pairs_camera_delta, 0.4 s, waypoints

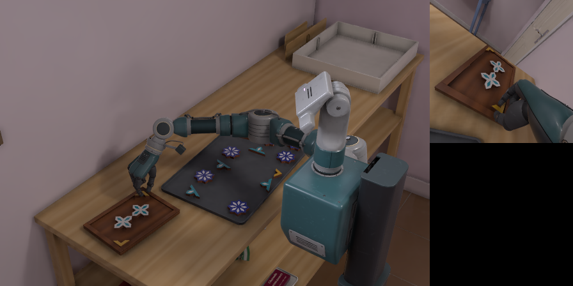R -231 159 1891, -2 83 56, -70 39 -60, 5, tips 15 33 124, 15 63 125, 7 45 64, -10 42 57, -22 41 51. Base. Camera 2091, 0 -82 -58

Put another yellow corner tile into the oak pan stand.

position x=+0 y=+0 z=+0 grip=+11 thumb thumb_x=-1 thumb_y=-10 thumb_z=+1 index index_x=-1 index_y=+4 index_z=+0 middle middle_x=+0 middle_y=-2 middle_z=+9 ring ring_x=+0 ring_y=-1 ring_z=+6 little little_x=+1 little_y=-2 little_z=+6
